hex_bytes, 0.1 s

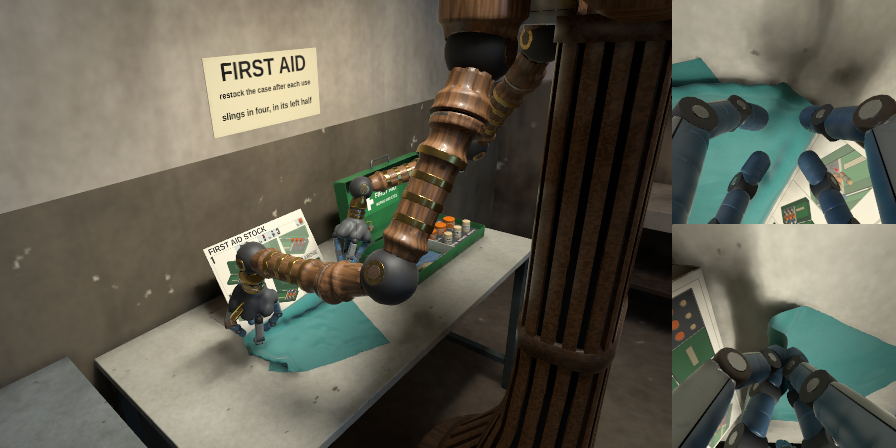R -4 770 1392, -23 93 -28, 15 -25 -96, 2, tips 0 -9 180, 8 3 183, -2 12 184, -11 -2 184. L -275 787 1089, -14 95 27, -93 -3 -37, 46, tips 0 32 179, 33 0 179, 0 -33 178, -33 0 179. Base. Camera 1678, -2 40 92, 100 5 0

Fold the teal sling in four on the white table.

800800800800800800FFF800800800800800800800800800800800800800800800800800800C3E800800800800800800800800800800800800800800800
